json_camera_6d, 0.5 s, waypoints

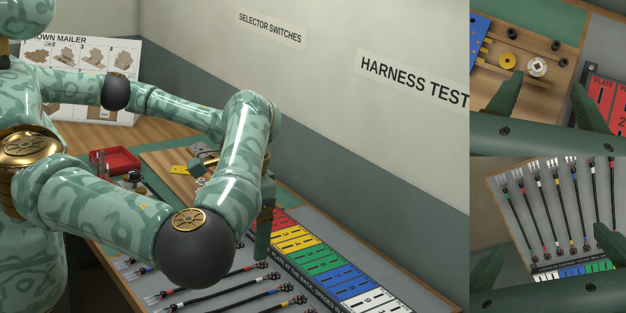R 12 131 997, -6 91 41, -48 -39 78, 110. L 44 73 1520, 33 69 64, 60 37 -71, 60. Base. Camera 764, 6 -91 -41
{"right": {"position": [0.012, 0.131, 0.997], "rotation": [-0.873, 0.150, -0.463, -0.483, -0.392, 0.783], "gripper": 0.110}, "left": {"position": [0.044, 0.073, 1.520], "rotation": [0.730, -0.619, 0.289, 0.597, 0.373, -0.710], "gripper": 0.060}, "base": [0.000, 0.000, 0.000]}

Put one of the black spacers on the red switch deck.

{"right": {"position": [0.012, 0.132, 0.997], "rotation": [-0.871, 0.150, -0.468, -0.488, -0.390, 0.781], "gripper": 0.110}, "left": {"position": [0.080, 0.083, 1.525], "rotation": [0.759, -0.617, 0.206, 0.519, 0.383, -0.764], "gripper": 0.060}, "base": [0.000, 0.000, 0.000]}
